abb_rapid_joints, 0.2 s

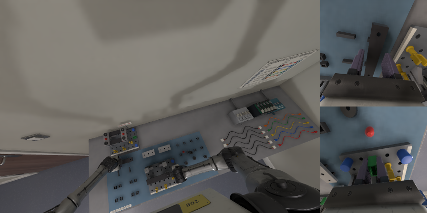R joints 10 28 -96 94 7 -66 3, 91 -104 63, 0 -1 -100, -100 2 0, 17. L joints 10 43 -65 83 34 -52 -44, 278 304 61, -1 0 -100, 100 -2 -1, 44. Torso joints 744. Base. Camera 218 -19 1011, 41 -13 -90, -30 -95 0
T_ROB_R: MoveAbsJ [9.7,28.3,-95.6,94.0,7.5,-65.7,2.7], vmax, fine, tool0;
T_ROB_R: g_MoveTo 17.0;
T_ROB_L: MoveAbsJ [9.7,43.0,-64.7,83.4,34.4,-52.1,-44.1], vmax, fine, tool0;
T_ROB_L: g_MoveTo 43.8;
Set_torso [743.6];
Set_base [0.0,0.0,0.0];

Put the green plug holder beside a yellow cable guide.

T_ROB_R: MoveAbsJ [9.3,27.8,-95.4,92.5,7.1,-65.2,3.2], vmax, fine, tool0;
T_ROB_R: g_MoveTo 0.0;
T_ROB_L: MoveAbsJ [9.9,40.9,-65.0,78.8,34.6,-49.7,-45.6], vmax, fine, tool0;
